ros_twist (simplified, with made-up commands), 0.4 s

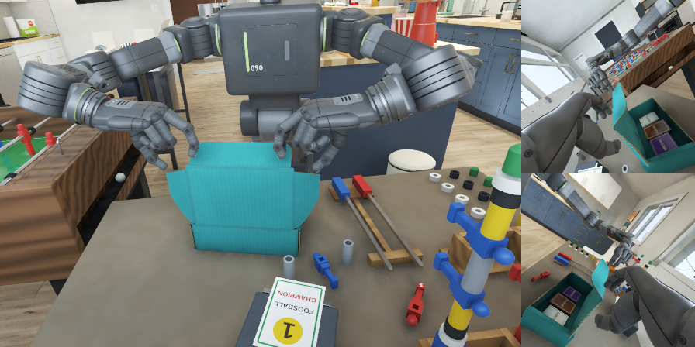R 553 -130 216, -5 43 -90, -4 90 44, 52, tips 15 13 124, 24 80 125, 6 81 125, -10 40 66, -21 39 60. L 556 91 217, -2 -45 -89, -3 89 -45, 50, tips 15 -15 125, 23 -79 125, 6 -79 125, -10 -40 66, -21 -39 60. Base. Camera 1033 92 450, -87 -13 -48, -12 99 -5

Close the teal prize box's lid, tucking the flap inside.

right_twist: {linear: {x: -0.006, y: 0.011, z: -0.047}, angular: {x: -0.05, y: -0.01, z: 0.03}}
right_gripper: {position: 0.050}
right_thumb: {thumb_x: -0.001, thumb_y: 0.003, thumb_z: 0.000}
right_index: {index_x: 0.000, index_y: -0.003, index_z: 0.000}
right_middle: {middle_x: 0.000, middle_y: -0.003, middle_z: 0.000}
right_ring: {ring_x: 0.000, ring_y: 0.000, ring_z: 0.000}
right_little: {little_x: 0.000, little_y: 0.000, little_z: 0.000}
left_twist: {linear: {x: -0.007, y: -0.010, z: -0.047}, angular: {x: 0.05, y: 0.01, z: -0.05}}
left_gripper: {position: 0.049}
left_thumb: {thumb_x: 0.000, thumb_y: 0.000, thumb_z: 0.000}
left_index: {index_x: 0.000, index_y: 0.003, index_z: 0.000}
left_middle: {middle_x: 0.000, middle_y: 0.003, middle_z: 0.000}
left_ring: {ring_x: 0.000, ring_y: 0.000, ring_z: 0.000}
left_little: {little_x: 0.000, little_y: 0.000, little_z: 0.000}
cmd_vel: {linear: {x: 0.000, y: 0.000}, angular: {z: 0.000}}
